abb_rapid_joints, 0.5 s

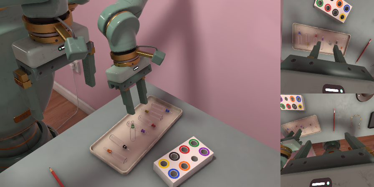R joints 133 16 -95 94 -98 112 -139, 461 -25 266, 0 0 -100, 0 -100 0, 110. L joints -44 141 57 125 110 -76 103, 478 163 123, 26 -1 -96, -1 -100 1, 42. Torso joints 223. Camera 788 -223 561, -48 61 -63, 78 62 1
T_ROB_R: MoveAbsJ [132.9,15.8,-94.6,93.7,-98.1,112.3,-139.5], vmax, fine, tool0;
T_ROB_R: g_MoveTo 110.0;
T_ROB_L: MoveAbsJ [-44.2,140.8,57.3,124.9,110.3,-75.6,103.0], vmax, fine, tool0;
T_ROB_L: g_MoveTo 42.2;
Set_torso [223.4];

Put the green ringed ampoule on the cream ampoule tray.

T_ROB_R: MoveAbsJ [133.1,15.9,-94.6,93.7,-98.0,112.4,-139.6], vmax, fine, tool0;
T_ROB_L: MoveAbsJ [-39.0,128.3,55.3,126.0,115.0,-80.6,92.3], vmax, fine, tool0;
Set_torso [222.3];
